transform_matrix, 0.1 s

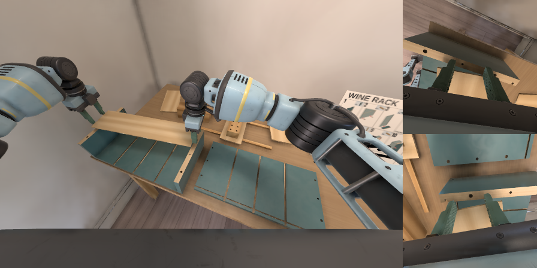R 528 20 147, -1 1 -100, -98 22 1, 50. L 626 464 157, 0 0 -100, 98 -22 0, 50. Base. Head 0 50. Camera 185 0 562, 64 0 -77, 0 -100 0
right matrix: -0.217 -0.976 -0.011 0.528 -0.976 0.217 0.010 0.020 -0.008 0.013 -1.000 0.147; gripper: 0.050
left matrix: 0.217 0.976 -0.001 0.626 0.976 -0.217 0.001 0.464 0.001 -0.001 -1.000 0.157; gripper: 0.050
base: 0.000 0.000 0.000
head: 0.001 0.873

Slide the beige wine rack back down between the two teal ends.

right matrix: -0.225 -0.974 0.004 0.529 -0.973 0.225 0.052 0.031 -0.052 0.008 -0.999 0.149
left matrix: 0.242 0.970 -0.009 0.626 0.969 -0.242 -0.038 0.449 -0.039 0.001 -0.999 0.156; gripper: 0.049
